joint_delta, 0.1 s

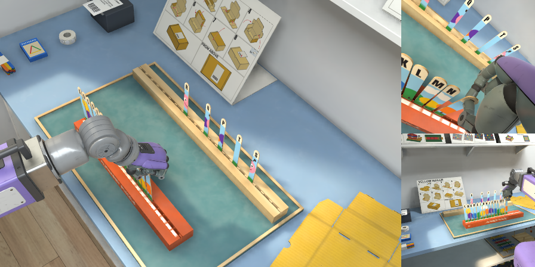R joints -3 100 22 1 -66 -6, 642 50 142, -5 -6 -100, 99 14 -6, 0, tips 17 41 103, 20 52 102, 7 32 70, -8 29 64, -17 31 56. Torso joints 523. Base. Camera 464 -601 1101, 27 58 -77, 92 -38 4

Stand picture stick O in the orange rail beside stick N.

R500495499500505500500t502516489i503486489m500500501r500500499l501500501 B500500500
